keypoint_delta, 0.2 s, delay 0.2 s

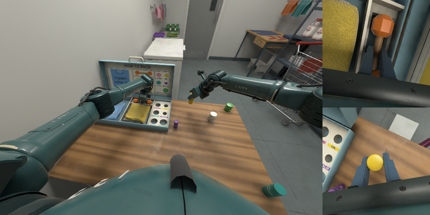R 189 422 516, -26 86 45, 86 0 51, 27. L -133 514 577, -25 94 24, 13 -21 97, 13. Base. Head 8 45. Camera 553, 0 71 71, 100 0 0

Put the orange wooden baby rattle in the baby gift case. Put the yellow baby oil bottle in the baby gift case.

R500500500504500502496500498 L500506500499502496501500505 B500500500 E501500
